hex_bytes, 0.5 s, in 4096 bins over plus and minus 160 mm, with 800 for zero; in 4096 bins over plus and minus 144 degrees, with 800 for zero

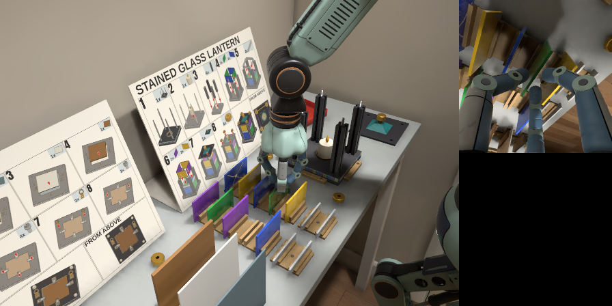R 95 539 647, 0 100 0, 80 0 -61, 20, tips 0 -18 147, 15 9 146, -15 9 146. Base. Camera 1396, -2 58 81, 100 3 0

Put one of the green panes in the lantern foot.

7FC8058B1800800800DC1800800800800800800800800800800800800
